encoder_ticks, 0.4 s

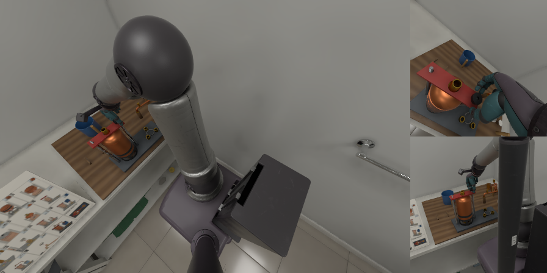R joints 9 13 9 111 -4 19 1, 540 14 1027, -1 0 -100, 100 2 -1, 41, tips 15 18 124, 24 75 125, 6 74 125, -10 40 66, -22 39 60. Torso joints 678. Base. Camera -19 99 1548, 30 -42 -86, -81 -58 0
2148,2199,2154,3315,2006,2265,2065,41,15,18,124,24,75,125,6,74,125,-10,40,66,-22,39,60,678,0,0,2048

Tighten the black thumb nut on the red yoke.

2536,2313,2514,3229,2279,2427,1351,41,15,18,124,24,74,125,6,75,125,-10,40,66,-21,39,60,678,0,0,2048
